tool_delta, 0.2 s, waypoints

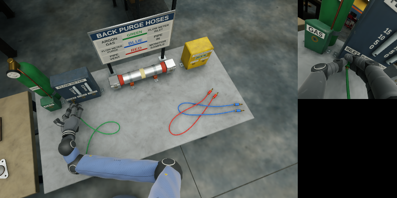R -447 919 334, -22 38 90, 82 -43 38, 0, tips 0 -11 176, 15 0 175, -15 16 179. Base. Camera 992, -1 92 38, 100 1 0

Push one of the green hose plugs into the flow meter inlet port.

R502500503500500500500t500509496i500498499m500481492 B500501500
